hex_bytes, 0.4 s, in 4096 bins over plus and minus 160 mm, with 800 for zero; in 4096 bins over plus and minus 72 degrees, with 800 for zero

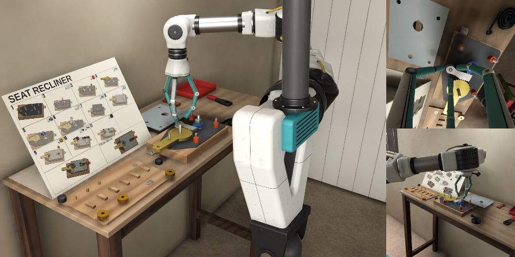R -41 636 1391, 2 100 -5, 71 -5 -70, 35, tips 0 -24 199, 21 12 199, -21 13 200. Base. Camera 708, 0 44 90, 100 -1 0

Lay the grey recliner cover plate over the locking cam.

8797207267DD8005AC99780070D8018E187680272A879800800800800
